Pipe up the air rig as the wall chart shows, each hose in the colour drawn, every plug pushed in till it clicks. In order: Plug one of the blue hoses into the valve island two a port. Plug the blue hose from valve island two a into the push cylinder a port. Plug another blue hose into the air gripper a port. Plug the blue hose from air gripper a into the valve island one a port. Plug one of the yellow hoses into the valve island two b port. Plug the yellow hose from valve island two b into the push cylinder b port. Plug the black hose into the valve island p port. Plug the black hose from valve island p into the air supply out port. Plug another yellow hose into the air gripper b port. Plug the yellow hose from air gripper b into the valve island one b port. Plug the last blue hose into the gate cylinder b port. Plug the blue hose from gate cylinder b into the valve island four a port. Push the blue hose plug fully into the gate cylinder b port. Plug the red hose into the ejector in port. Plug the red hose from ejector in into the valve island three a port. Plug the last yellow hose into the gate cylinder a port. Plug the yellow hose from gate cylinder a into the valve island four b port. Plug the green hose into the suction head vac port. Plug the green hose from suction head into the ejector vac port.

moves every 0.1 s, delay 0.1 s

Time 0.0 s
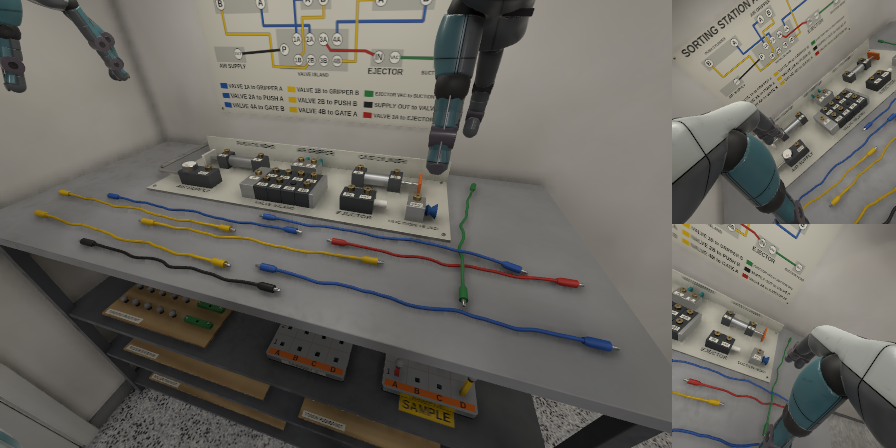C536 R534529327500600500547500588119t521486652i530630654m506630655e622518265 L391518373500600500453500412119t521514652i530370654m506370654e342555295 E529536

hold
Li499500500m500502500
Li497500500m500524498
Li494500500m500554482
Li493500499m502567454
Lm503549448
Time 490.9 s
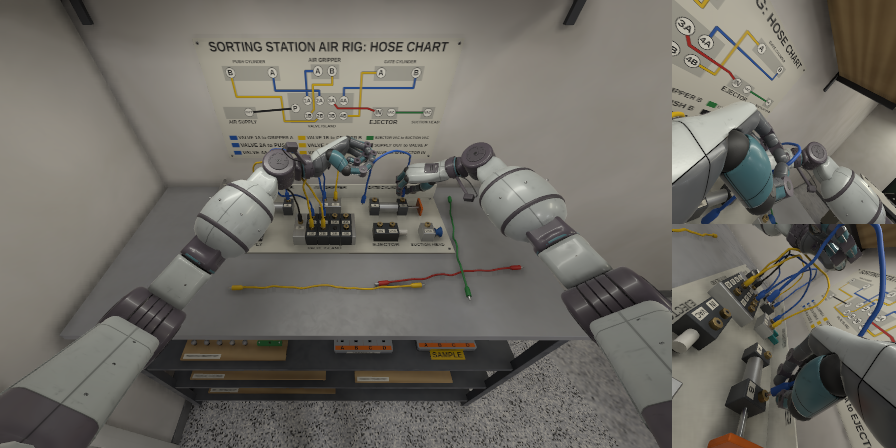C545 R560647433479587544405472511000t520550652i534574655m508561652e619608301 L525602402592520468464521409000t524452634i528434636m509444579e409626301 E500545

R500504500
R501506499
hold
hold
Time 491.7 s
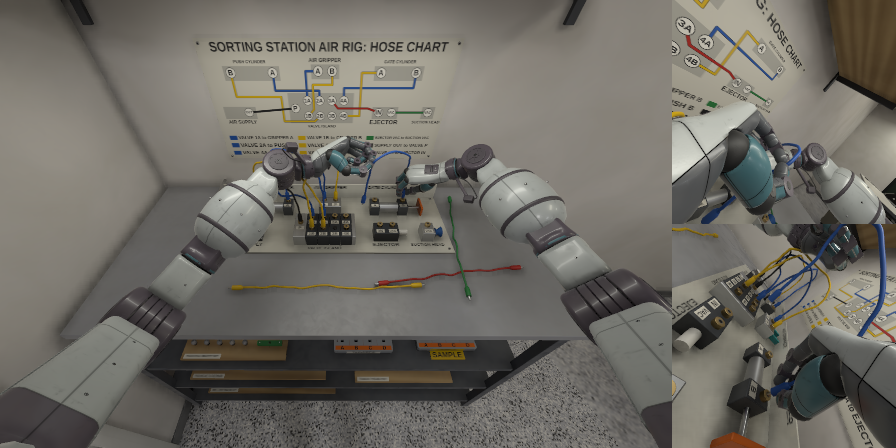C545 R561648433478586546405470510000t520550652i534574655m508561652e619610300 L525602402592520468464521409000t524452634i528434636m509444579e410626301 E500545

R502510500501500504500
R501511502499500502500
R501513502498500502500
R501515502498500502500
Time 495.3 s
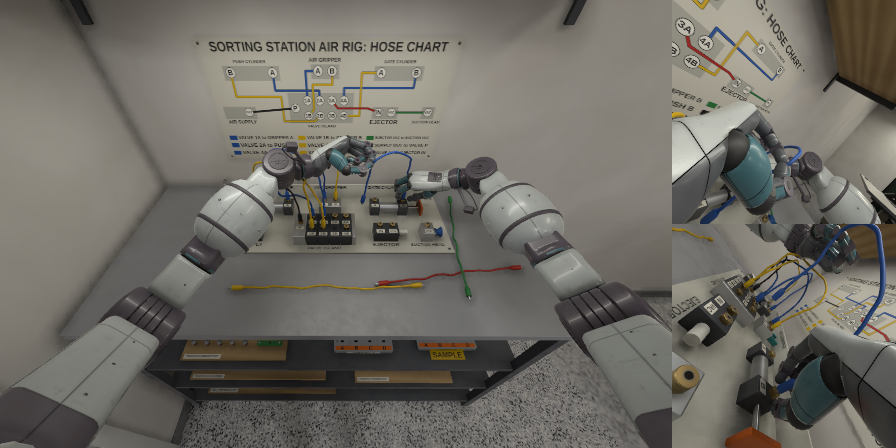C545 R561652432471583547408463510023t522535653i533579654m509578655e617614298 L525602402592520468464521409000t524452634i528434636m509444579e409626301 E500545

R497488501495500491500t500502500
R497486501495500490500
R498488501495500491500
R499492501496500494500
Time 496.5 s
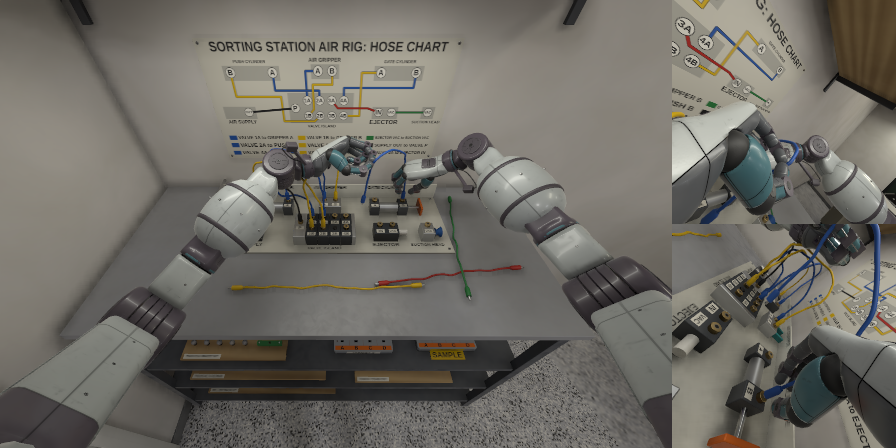C545 R560645433486591539403480512021t522537654i533578654m509578655e619605304 L525602402592520468464521409000t524452634i528434636m509444579e409626301 E500545

hold
hold
Rt500505500i500498501m500496500
R501500501t500506500i500496501m500495500
Rt500506500i500495500m500495500
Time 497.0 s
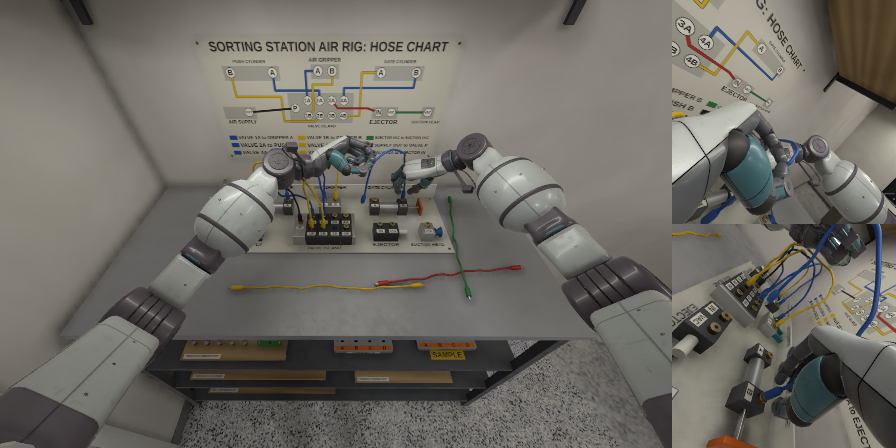C545 R560645433486591539403480512017t522539654i533577655m509576655e618605304 L525602402592520468464521409000t524452634i528434636m509444579e409626301 E500545

R500500501t499506500i500493500m500495500
Rt499506500i500493500m500495500
Rt500506500i500499500m500494500 L500500500
Rt500500499m500494500
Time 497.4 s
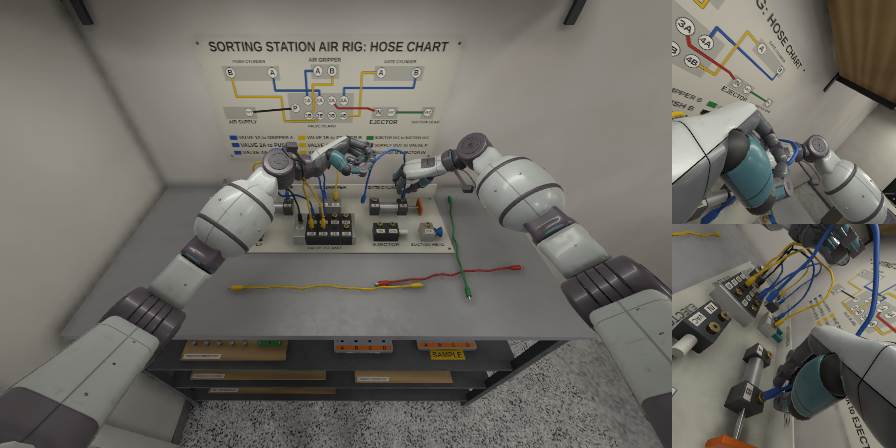C545 R560645433486591539403480512006t521545654i534572656m509570655e618605304 L525602402592520468464521409000t524452634i528434636m509444579e409626301 E500545

Rm500494500
Ri500499499m500494500
Rt501507498i499495498m500498498
Rt502519494i498489496m499494495
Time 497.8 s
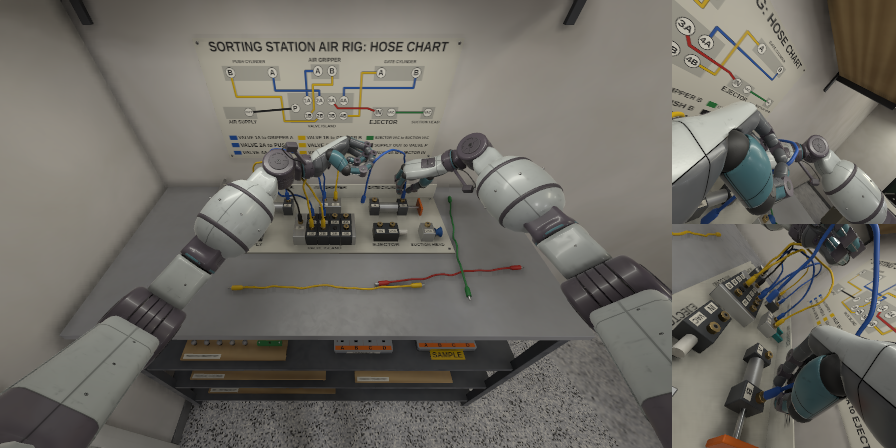C545 R560645433486591539403480512003t521545653i534573655m509563655e618605304 L525602402592520468464521409000t524452634i528434636m509444579e409626301 E500545

Rt504530489i497484494m499491493
Rt505531487i497483494m499489494
hold
hold
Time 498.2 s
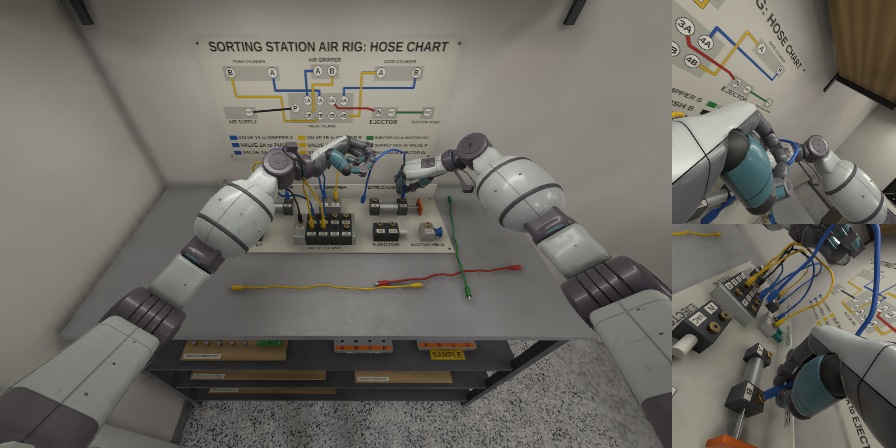C545 R560645433486591539403480512000t521550652i534573655m510561652e618605304 L525602402592520468464521409000t524452634i528434636m509444579e409626301 E500545

Ri497482493
Rt504529487
hold
hold
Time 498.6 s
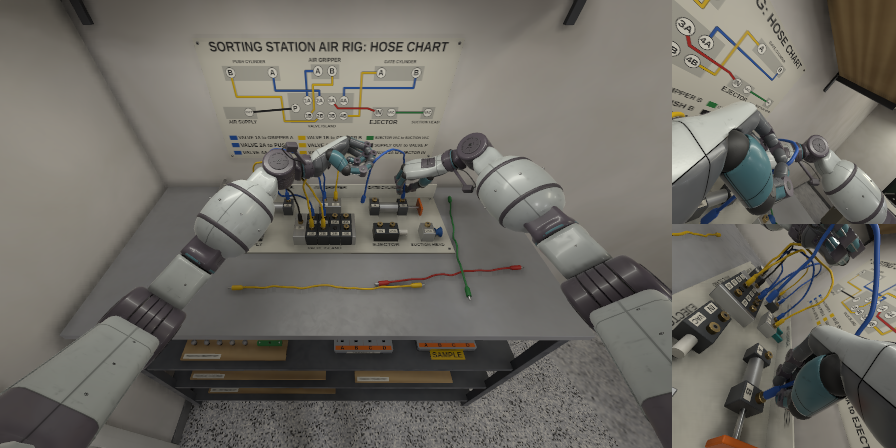C545 R560645433486591539403480512000t521550652i535573655m511561652e618605304 L525602402592520468464521409000t524452634i528434636m509444579e409626301 E500545

R501502501499500503500t505531486i496481493m496489494
R502503502497500505500
R503506502497500504500m497488494
R503509502498500502500m501489494
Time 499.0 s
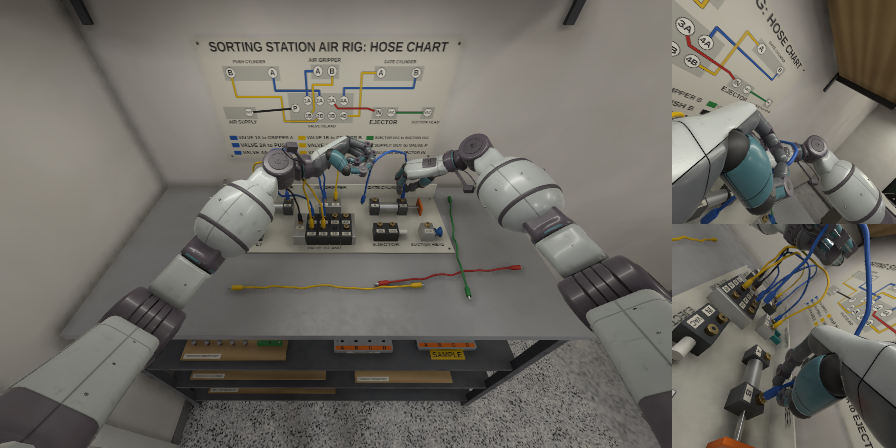C545 R560645434482591537404475513000t519552652i535573655m505560652e617605305 L525602402592520468464521409000t524452634i528434636m509444579e409626301 E500545

R502511501499500501500t506528487
R502513501m503492495
R502514501499500500500
hold
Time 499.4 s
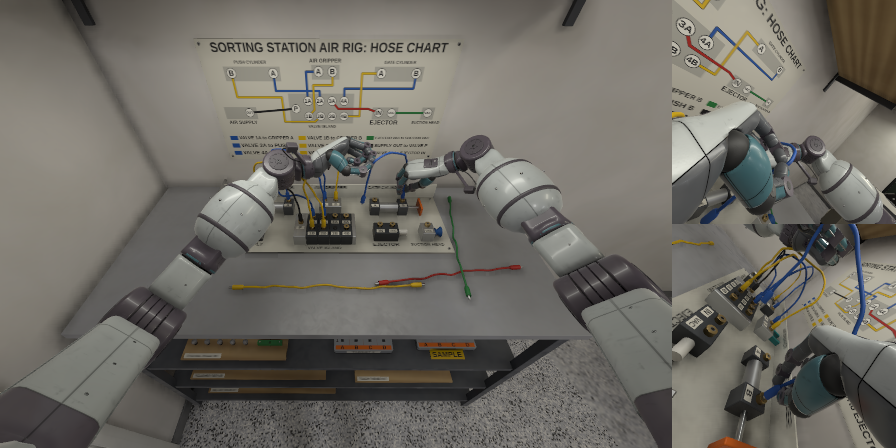C545 R561646435479591537405473513000t520554651i536574656m507560652e616606306 L525602403592520468464521409000t524452634i528434636m509444579e410627302 E500545

hold
hold
hold
hold
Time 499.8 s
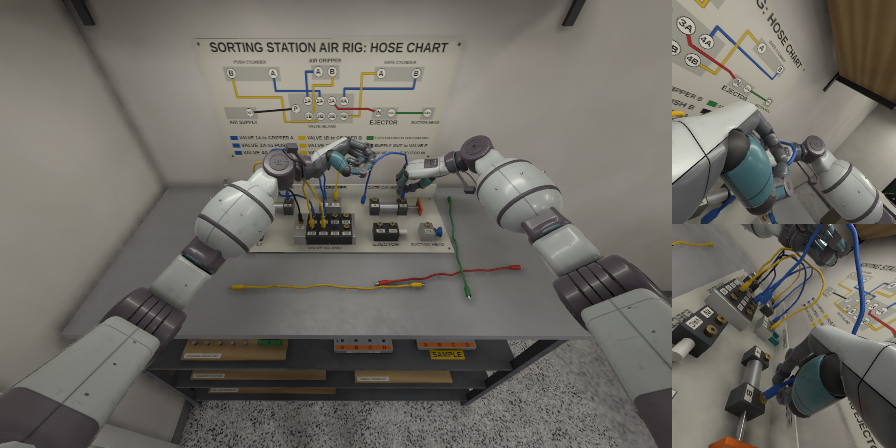C545 R561646434479591536405473513000t521554651i536574656m508560652e616606306 L525602402592520468464521409000t524452634i528434636m509444579e410627302 E500545

hold
hold
R503513502498500501500
R504513502497500504500
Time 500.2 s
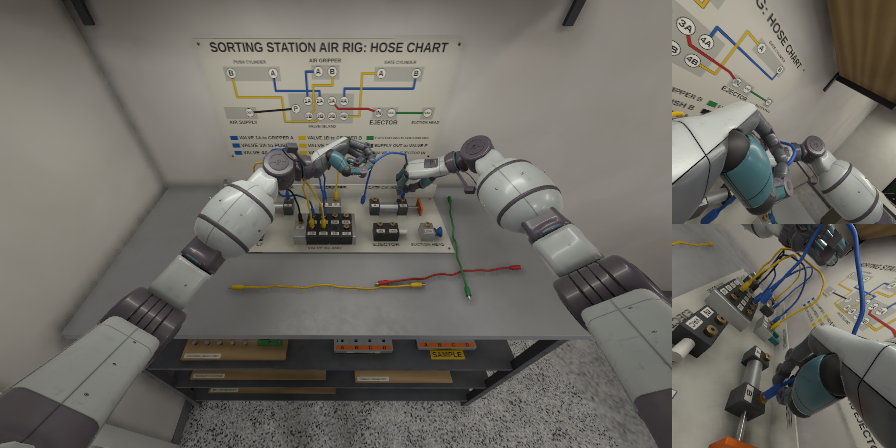C545 R561645434479591536405472513000t521554651i536574656m508560652e616606306 L525602402592520468464521409000t524452634i528434636m509444579e410627302 E500545

R505514503496500506500e494501504
R504514503496500506500
R504513502497500504500
R503513502498500502500
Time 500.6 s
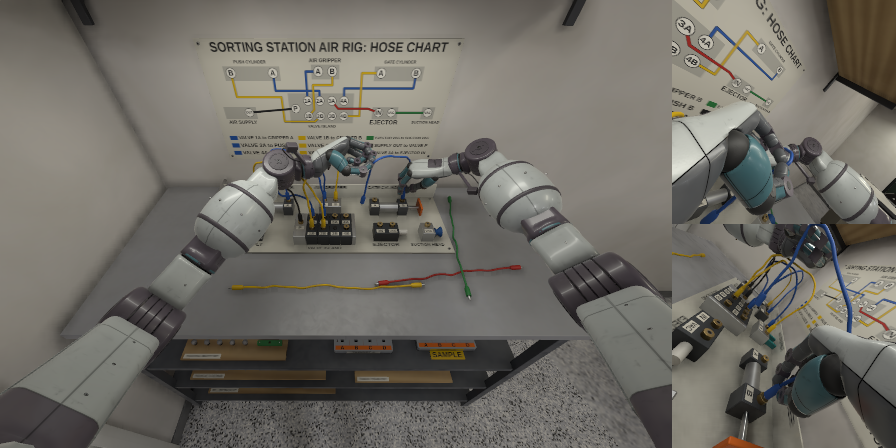C545 R561646434470590532408464514000t521554651i536575656m508560652e614605307 L525602402592520468464521409000t524452634i528434636m509444579e410627302 E500545

hold
hold
hold
hold
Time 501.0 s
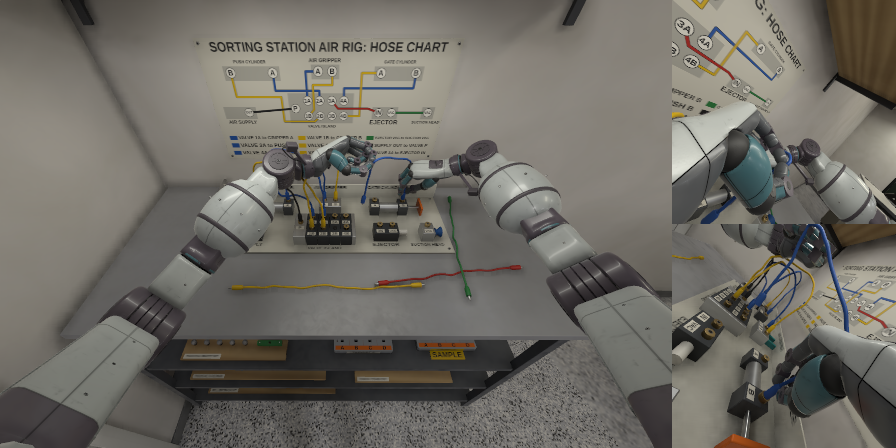C545 R562647434469590532408463514000t521554651i536575656m508560652e614606307 L525602402592520468464521409000t524452634i528434636m509444579e409626302 E500545

hold
R501505502t504526488m499489494 L500502499
R501501502t503516493i495486495m500497497 L500503497
R501501502499500500500t501495500i497498498m500511501 L500504495
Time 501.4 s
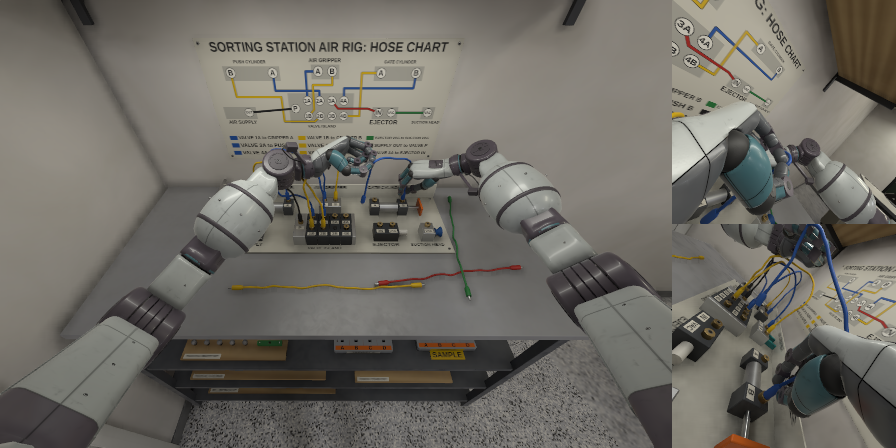C545 R562647434469590531408464514000t522554651i536574656m509560652e614606307 L525602401592520468464521409000t524452634i528434636m509444579e409626301 E500545

Rt500481502i499507499m500521503 L500503494
Rt499478502i500508499m501520502 L500503493
R501501500t500480502i499508499m500518501 L500503492
Rt500493501i499504500m499511500 L499503492
